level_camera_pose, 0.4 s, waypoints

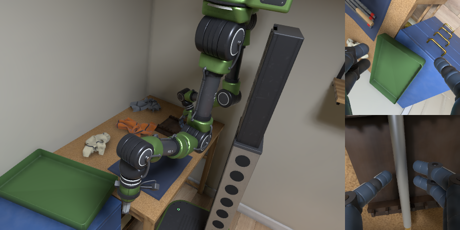R 204 890 1304, -8 100 4, -85 -10 51, 29, tips 0 -23 145, 12 23 147, -12 22 146. L -64 636 514, -7 86 50, -3 50 -86, 89, tips 0 53 146, 12 -53 147, -12 -53 147. Base. Camera 939, 7 52 85, 99 -13 0
R551722576492600504415490551029t500500500i500500500m500500500 L484659378493586550497550414089t500500500i500500500m500500500 B500500500

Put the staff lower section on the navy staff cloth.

R551724577492600505414491551029 L484659378493586550497550414090
